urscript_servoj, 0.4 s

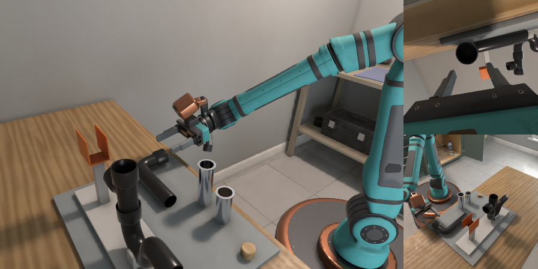R joints 75 3 125 105 57 -129, 413 -592 73, 93 -32 -17, 33 94 1, 70. Camera 985 -118 529, -74 -46 -50, -55 84 4
servoj([1.3007, 0.0502, 2.1768, 1.8241, 0.9957, -2.2446])
rq_move(92)

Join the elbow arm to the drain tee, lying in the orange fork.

servoj([1.2808, 0.0802, 2.1794, 1.8590, 0.9890, -2.2860])
